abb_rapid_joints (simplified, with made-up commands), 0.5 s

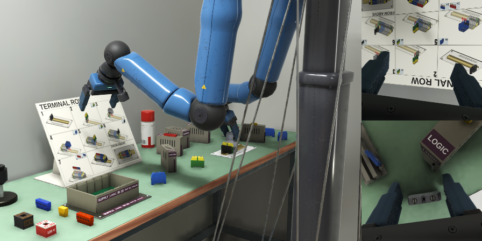R joints 24 15 70 -29 -83 -92, 452 -495 29, -15 -46 -88, -95 31 0, 62. L joints 9 -1 125 19 -86 -24, 532 216 248, 63 -23 -74, 34 94 0, 94. Torso joints 677. Base. Camera -564 1248 490, 59 -79 -20, -80 -60 0
T_ROB_R: MoveAbsJ [23.6,15.1,69.8,-28.9,-83.0,-92.2], v10, fine, tool0;
T_ROB_R: g_MoveTo 62.0;
T_ROB_L: MoveAbsJ [9.2,-0.9,124.8,19.0,-86.0,-24.0], v10, fine, tool0;
T_ROB_L: g_MoveTo 94.0;
Set_torso [676.9];
Set_base [0.0,0.0,0.0];

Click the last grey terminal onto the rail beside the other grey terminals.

T_ROB_R: MoveAbsJ [23.5,15.0,69.8,-28.9,-83.0,-92.1], v10, fine, tool0;
T_ROB_R: g_MoveTo 23.9;
Set_base [-0.2,0.0,0.0];
